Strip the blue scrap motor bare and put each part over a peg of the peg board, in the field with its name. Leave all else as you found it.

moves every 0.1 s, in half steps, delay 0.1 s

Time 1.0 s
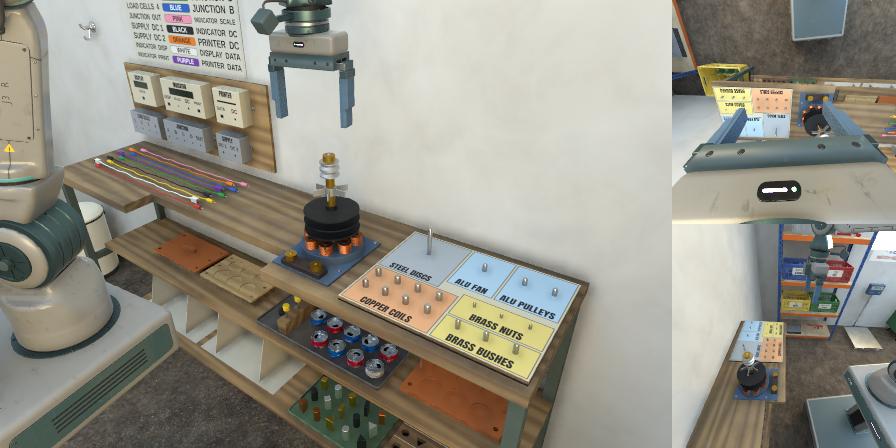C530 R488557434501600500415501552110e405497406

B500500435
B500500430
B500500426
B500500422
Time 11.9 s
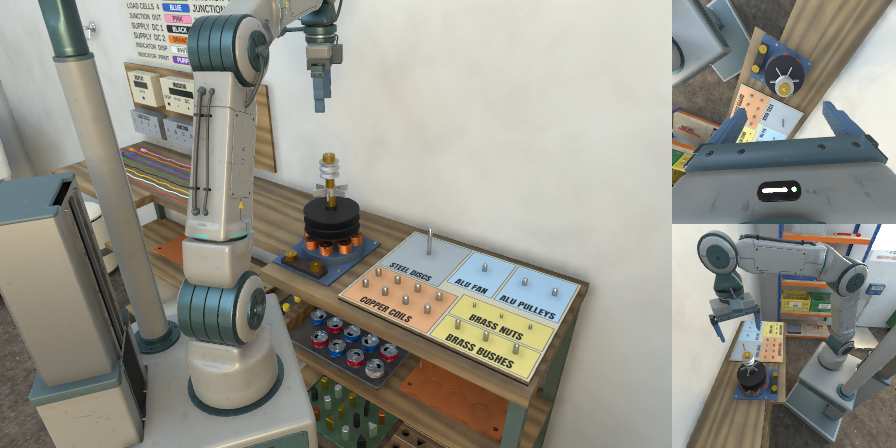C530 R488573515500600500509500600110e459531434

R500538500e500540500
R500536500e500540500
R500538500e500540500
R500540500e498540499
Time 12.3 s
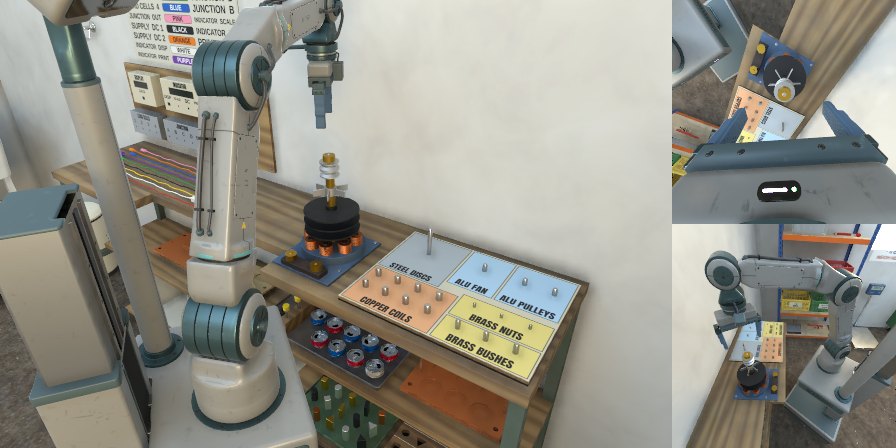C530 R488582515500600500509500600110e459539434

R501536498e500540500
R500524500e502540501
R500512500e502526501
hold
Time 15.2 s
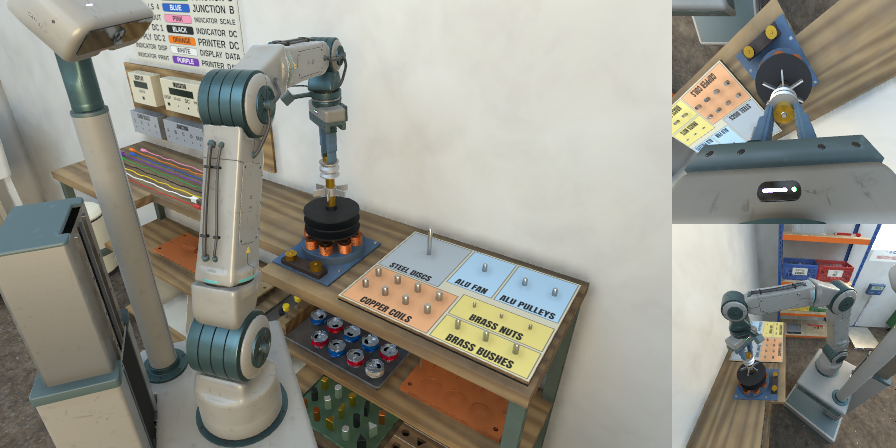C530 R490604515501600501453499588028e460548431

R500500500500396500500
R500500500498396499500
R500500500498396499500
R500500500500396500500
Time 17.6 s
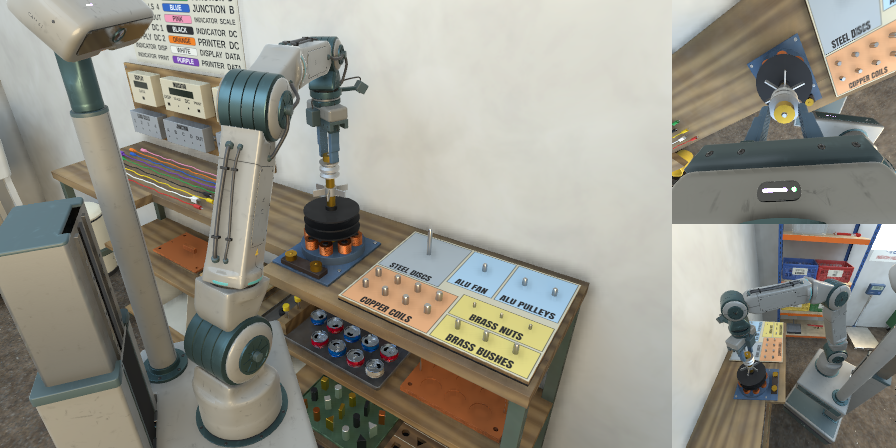C530 R490604515500600501531501405040e466549430

R500500500500614500500
R500500500500614500500
R500500500500612500500
R500500500500612500500
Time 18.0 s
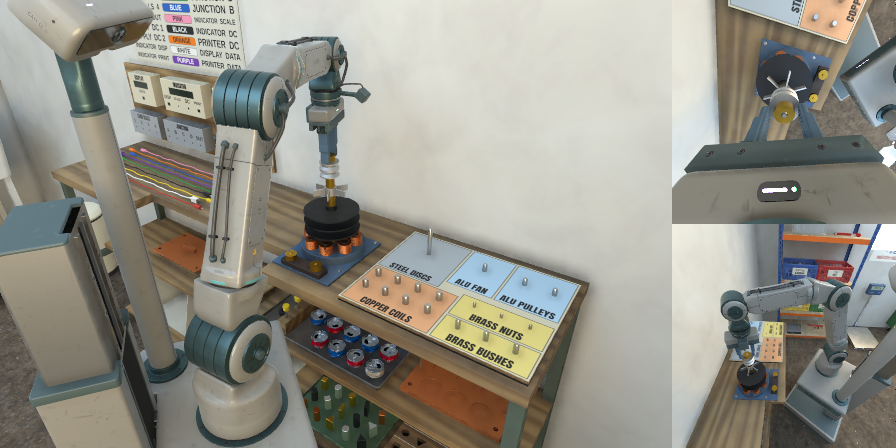C530 R490604515500600501459501409040e465548430

R500500500500614500500
R500500500500614500500
R500500500500612500500
R500500500500612500500
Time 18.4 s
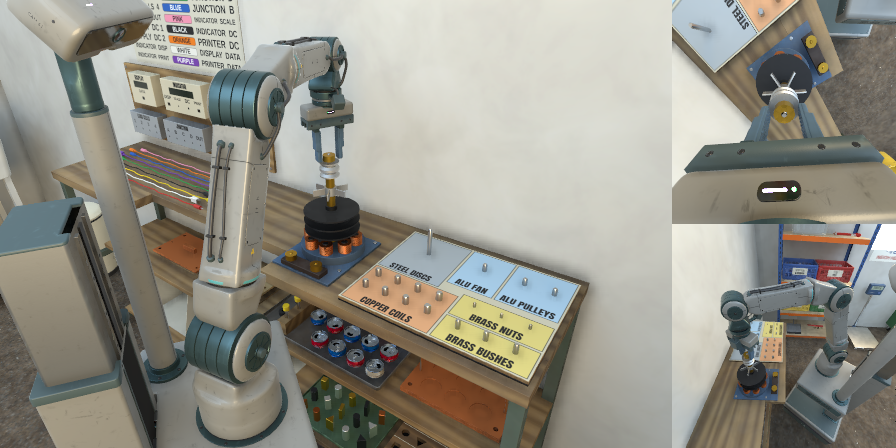C530 R490604515500600501405501469040e463548431

R500498500500612500500e485500504
R498498499500614500500
R498500499500614500500
R501500498500612500500
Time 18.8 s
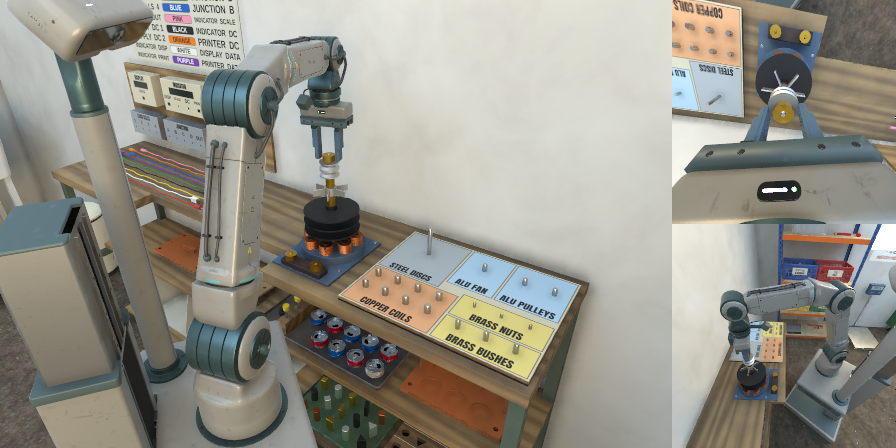C530 R490604515501600501413500550040e461548432

R500500500502612501500
R500500500502612501500
R501500498500614500500
R500500500500614500500
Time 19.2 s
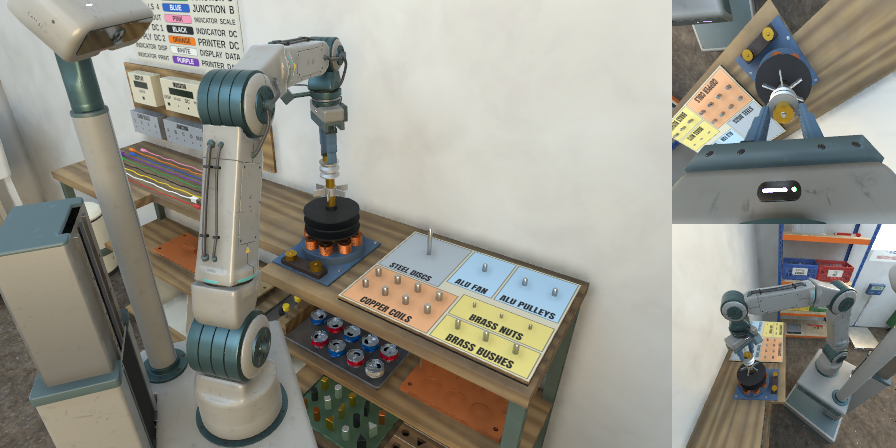C530 R490604515500600501478499598040e460548432

R499500502500612500500
R500500500500612500500
R500498500500614500500
R500500500500614500500
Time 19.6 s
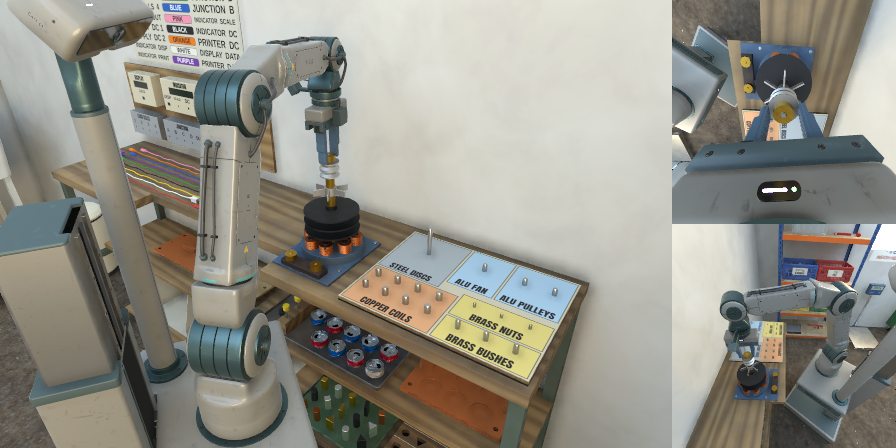C530 R490604515500600501558499582040e458548432

R500500500502612501500
R501500498502612501500
R501498498500606500476
R500500500500574500500
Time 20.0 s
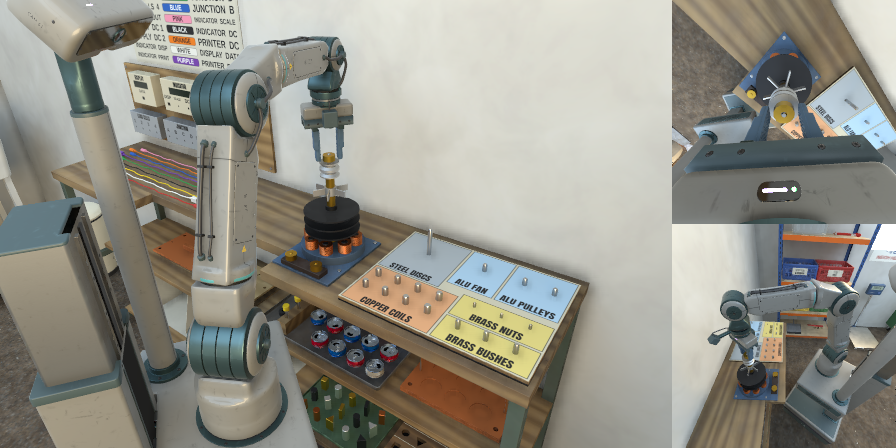C530 R490604515500600501599500512038e457548433

R500500500500536500500
R500500500500512500500
hold
hold
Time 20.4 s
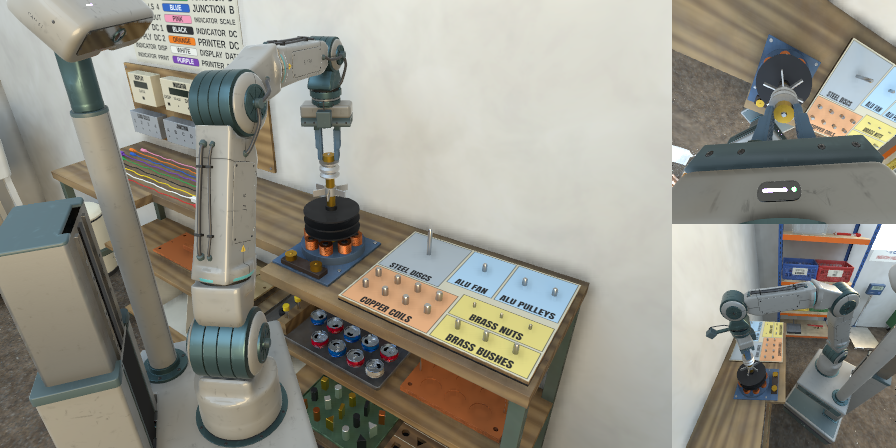C530 R490604515500600501599500487027e456548433

R500500500500454500500
R500500500500408500500
R500500500500388500500
R500500500500388500500
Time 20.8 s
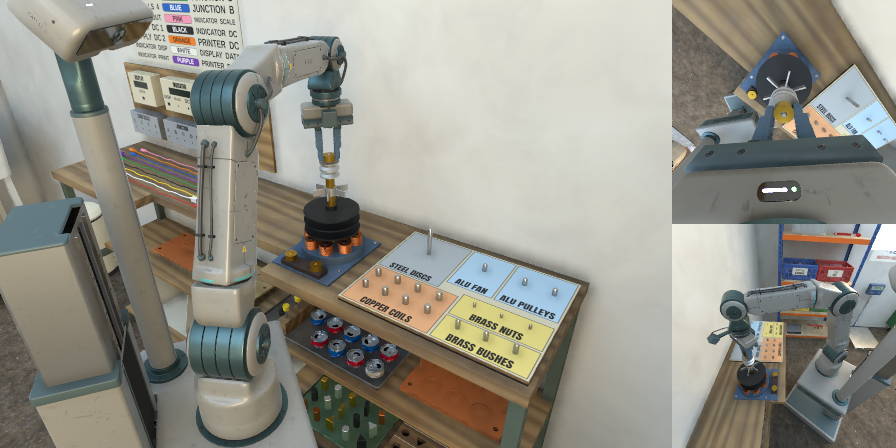C530 R490604515500600501596500529027e457548433

R500500500501388498500e500500500
R500500500501386498500
R500500500500386500500
R500500500501388498500
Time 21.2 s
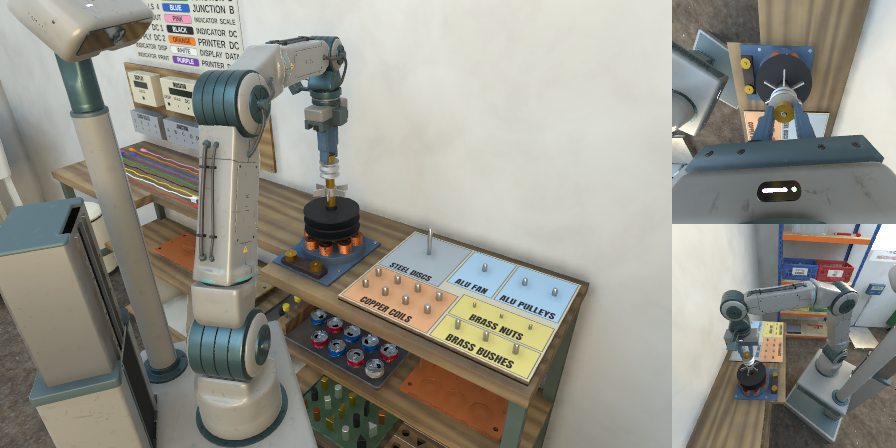C530 R490604515500600501542499591027e458548432

R500500500501388498500
R500500500500386500500
R500500500500386500500
R500500500500388500500
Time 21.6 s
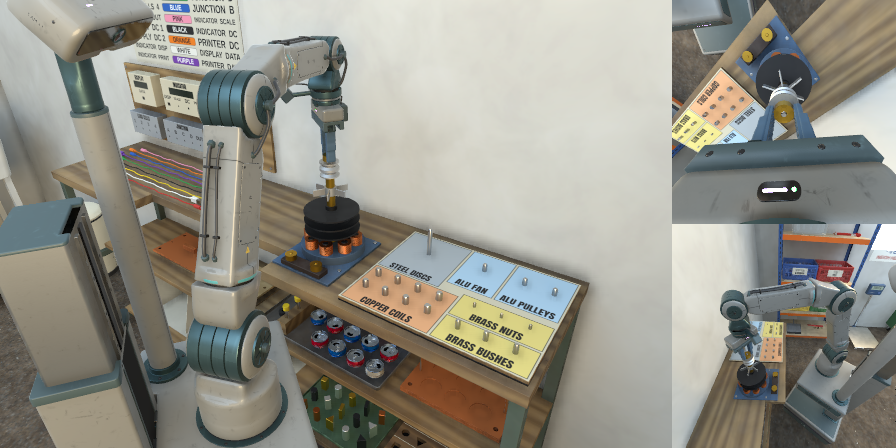C530 R490604515500600501461499592027e460548432

R500500500500388500500
R500500500501386498500
R500500500501386498500
R500500500500386500500
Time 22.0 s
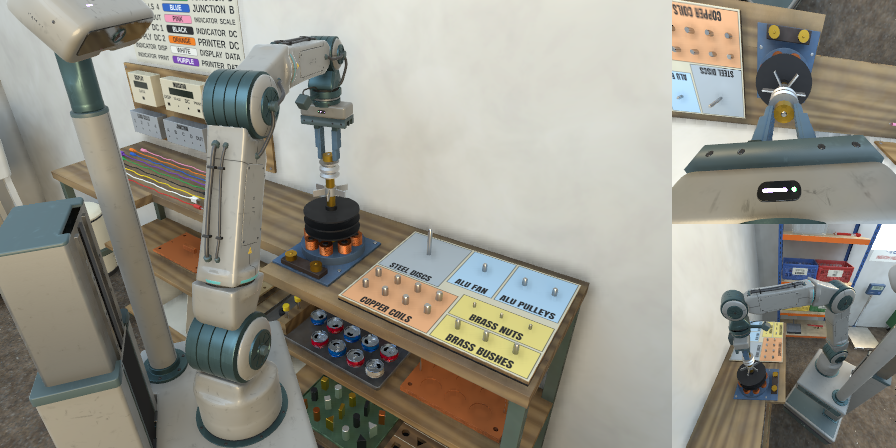C530 R490604515500600501406500533027e461548431

R500500500500388500500
R500500500500388500500
R500500500500388500500
R500500500501386498500
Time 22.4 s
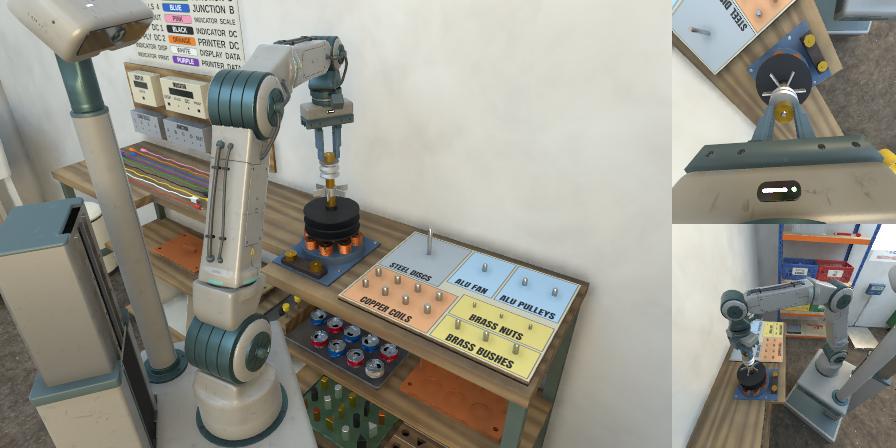C530 R490604515500600501412500453027e463548431

R500500500501386498500
R500500500500388500500
R500500500500388500500e500500500
R500500500501386498500
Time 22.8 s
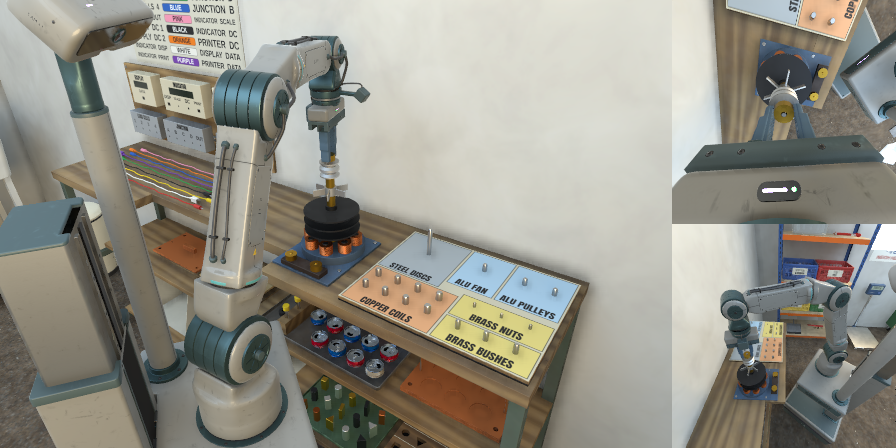C530 R490604515500600501486501401027e465549430

R500500500501386498500
R500500500500386500500
R500500500500388500500
R500500500500394500513
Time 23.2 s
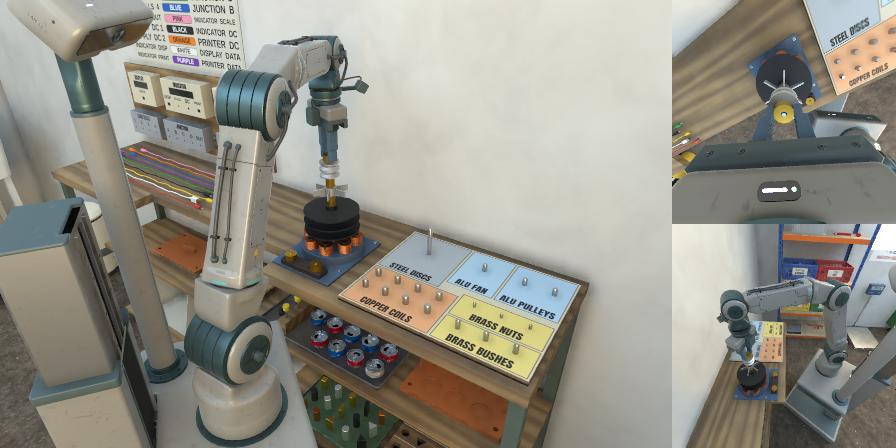C530 R490604515500600501556500417027e466549430

R500500500500426500500
hold
R500500500500534500500
R500500500500586500500
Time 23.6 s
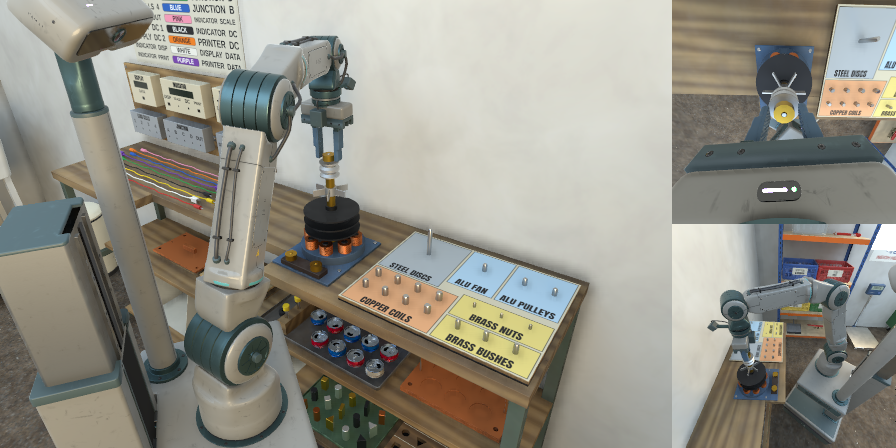C530 R490604515500600501584500446040e467549430

R500500500500610500500
R500500500500612500500
R500500500500612500500
R501500498500614500500
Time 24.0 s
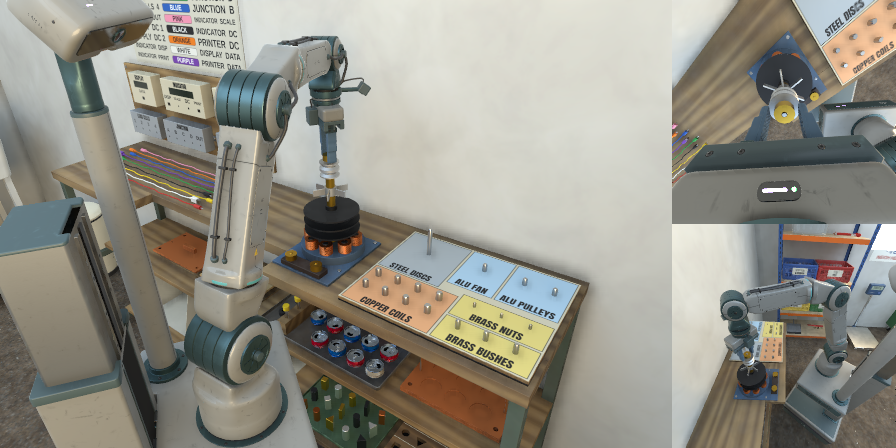C530 R490604515500600501521501402040e466549430

R501500498500614500500
R500500500500612500500
R499500502500612500500
R500498500500614500500
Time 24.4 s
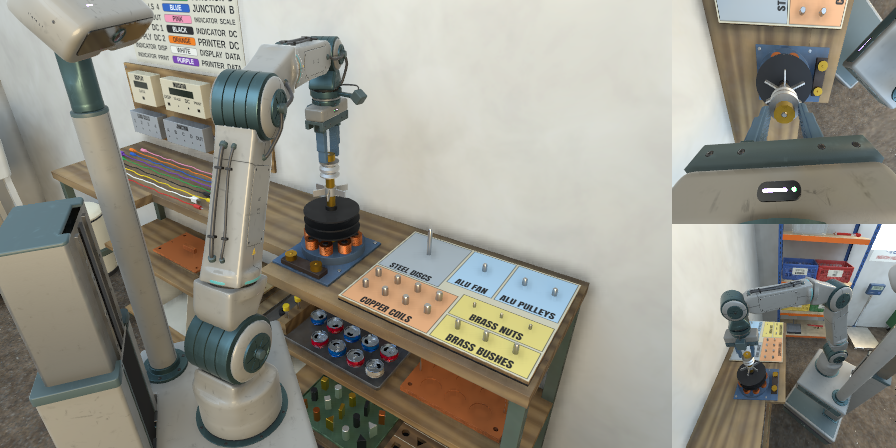C530 R490604515500600501433501426040e464549431

R501498498500614500500
R500500500500612500500
R500500500500612500500
R500500500500612500500
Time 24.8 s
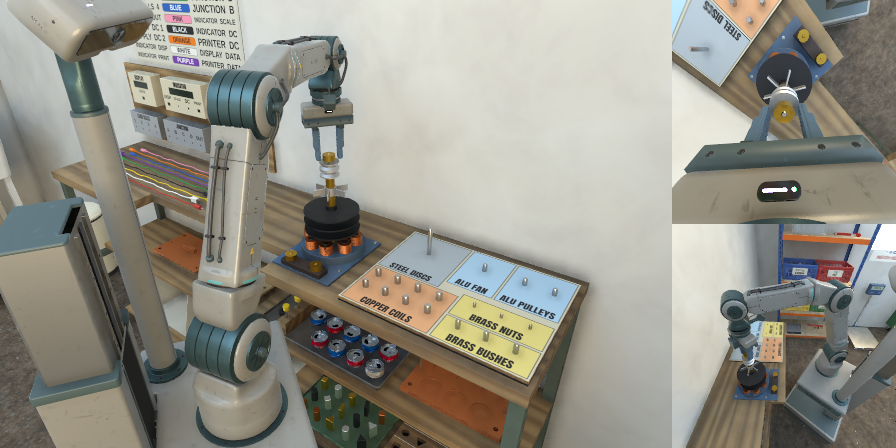C530 R490604515500600501401500489040e463548431

R498500499500614500500
R498500499500614500500
R500500500500612500500
R503500499500612500500
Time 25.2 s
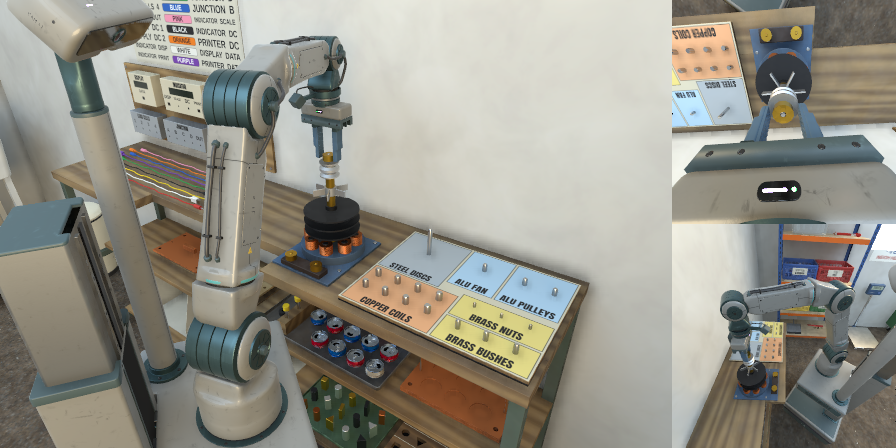C530 R490604515500600501426500567040e461548431

R500500500502614501500e485500504
R500500500502614501500
R498498499500612500500
R501498498500612500500
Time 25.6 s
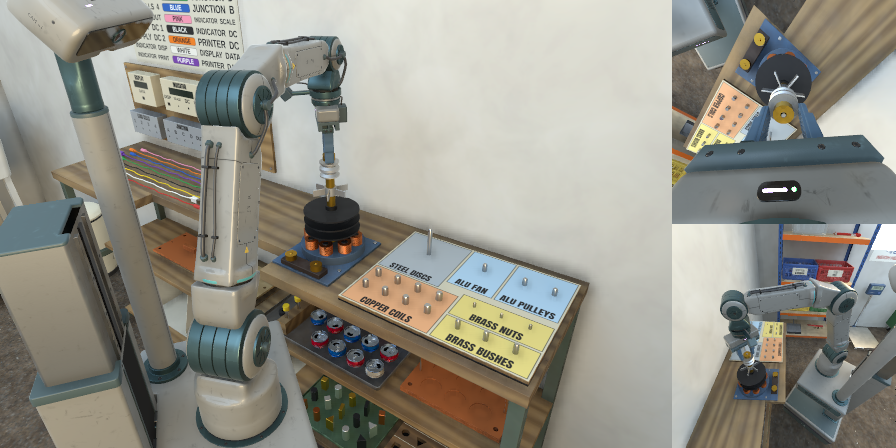C530 R490604515500600501500499600040e459548432

R500500500500612500500
R500500500500614500500
R500500500500614500500
R500500500500612500500
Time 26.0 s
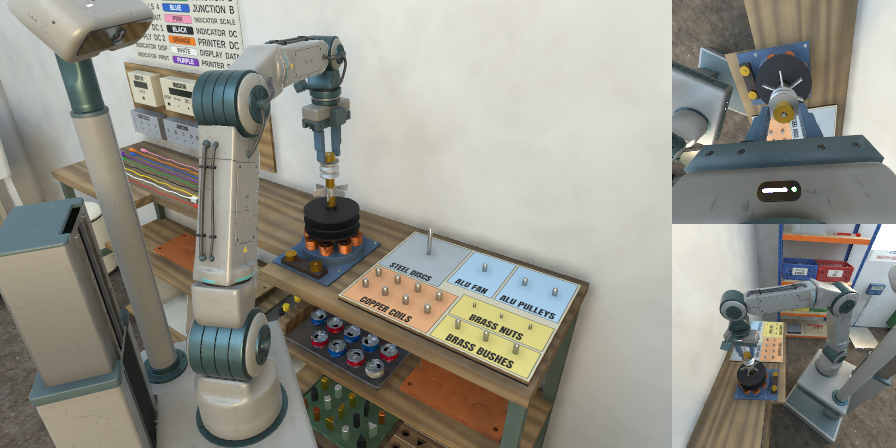C530 R490604515500600501574499567040e457549433

R500500500500612500500
R500500500500606500476
R501500498500574500500
R501500498500536500500
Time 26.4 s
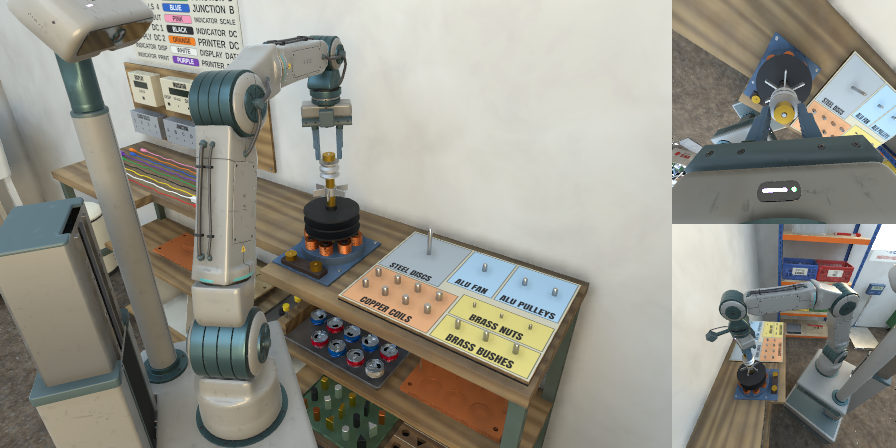C530 R490604515500600501600500492027e456549434

R500500500500512500500
hold
hold
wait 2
R500500500500454500500
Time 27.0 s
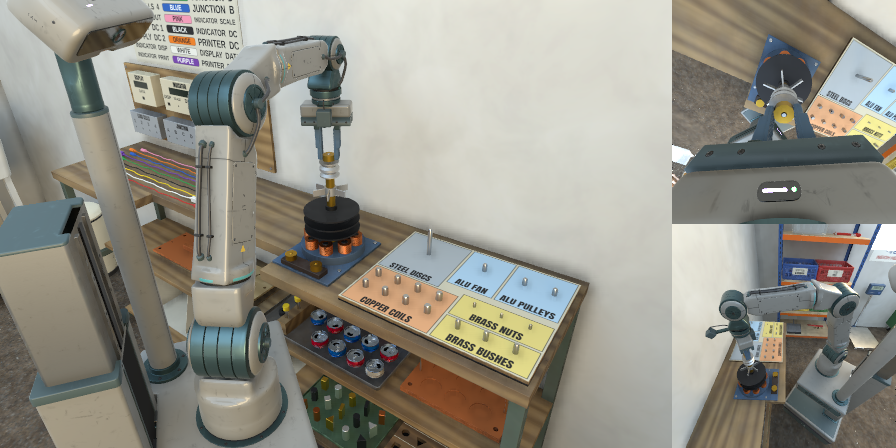C530 R490604515500600501599500486027e456549434

R500500500500408500500
R500500500500390500500
R500500500500388500500
R500500500500386500500
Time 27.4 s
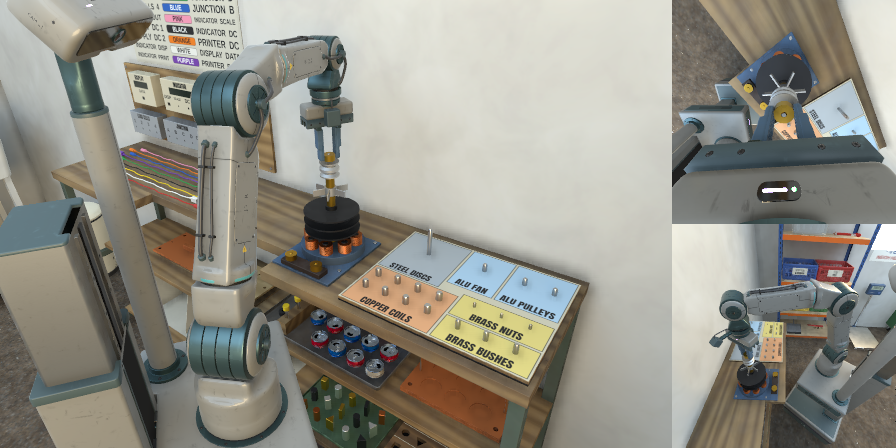C530 R490604515500600501588499548027e457549433

R500500500500386500500
R500500500500388500500
R500500500500388500500
R500500500500386500500
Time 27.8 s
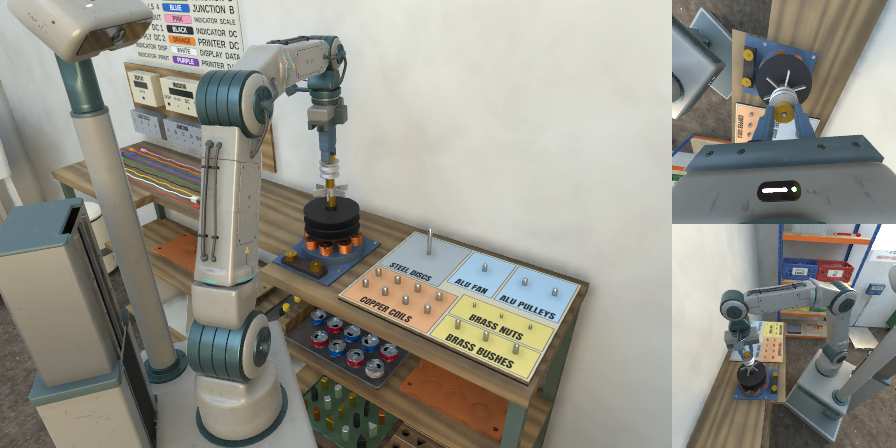C530 R490604515500600501524499597027e459548432

R500500500500386500500
R502500501500388500500
R502500501500388500500e500498500
R502500501500386500500
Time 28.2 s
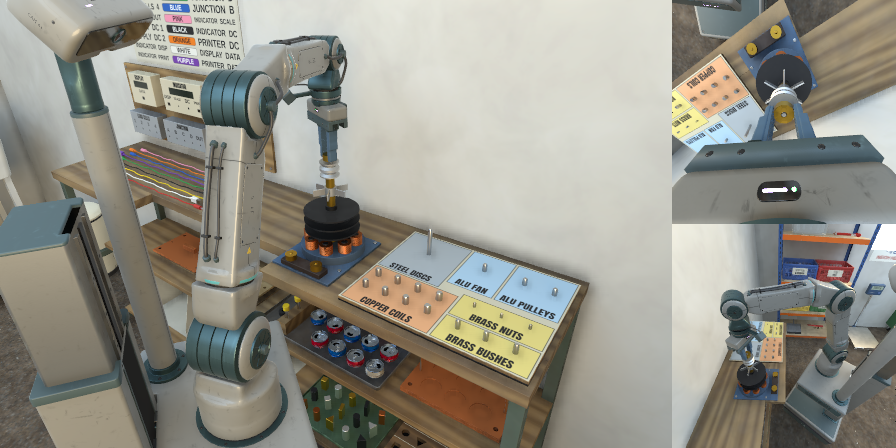C530 R490604514500600501444499583027e461548431

R502500501501386498500
R502500501501388498500
R501500503500388500500
R499500502500386500500
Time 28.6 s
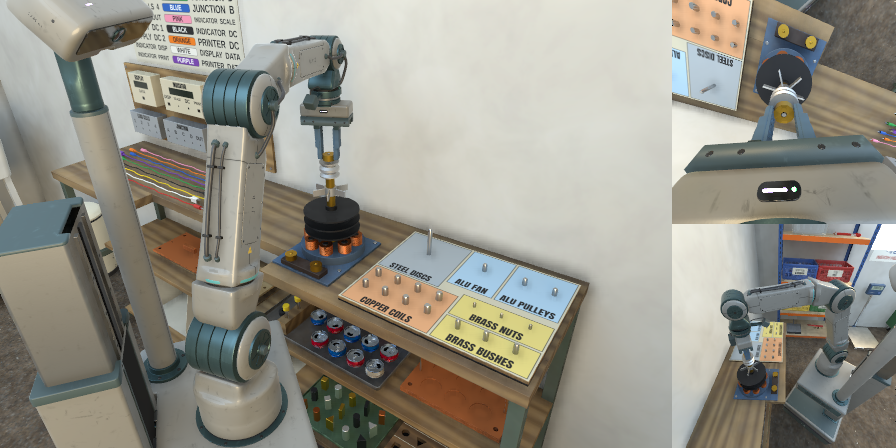C530 R490604514500600501401500514027e461548431

R499500502501386498500
R499500502501388498500
R499500502500388500500
R499500502500386500500
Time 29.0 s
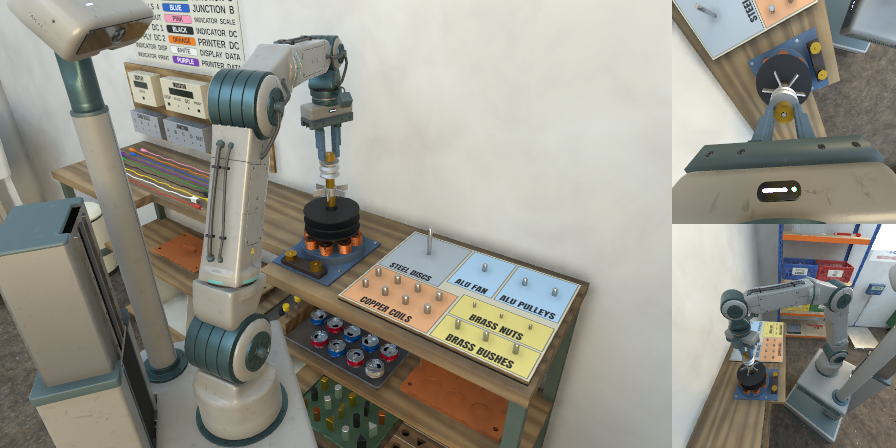C530 R490604514500600501423501436027e463548431

R499500502501386498500
R500500500500388500500
R500500500500388500500
R500500500500386500500
